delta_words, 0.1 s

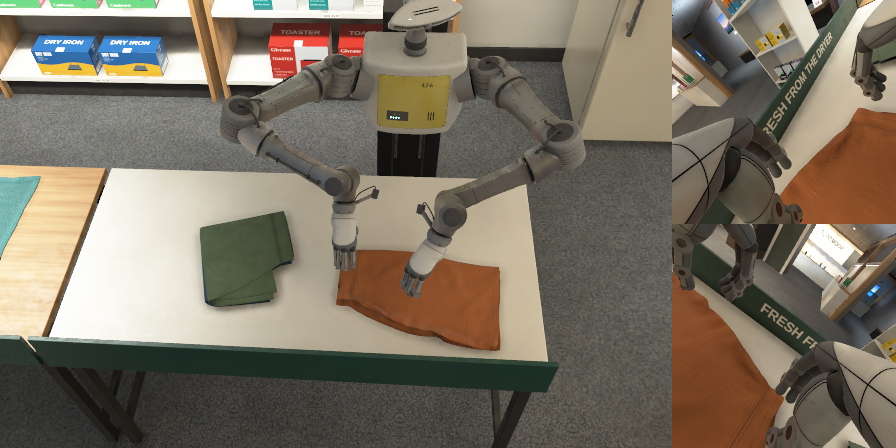R -29 1585 1092, 0 100 -5, -7 -5 -100, 38, tips 14 24 134, 25 78 136, 6 77 135, -11 78 131. L 152 1560 992, 0 100 -1, 63 1 77, 42, tips 14 -22 134, 24 -81 135, 6 -79 135, -11 -80 132. Base. Camera 1693, -3 79 61, 100 4 0

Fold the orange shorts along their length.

R right 1 down 1 away 14 tipaway 1 close 4t500501500i500497500m500498500r500499500 L left 34 down 1 away 5 tipaway 1 cw 9 close 6t501491499i500506499m500502500r500502500 B500500500
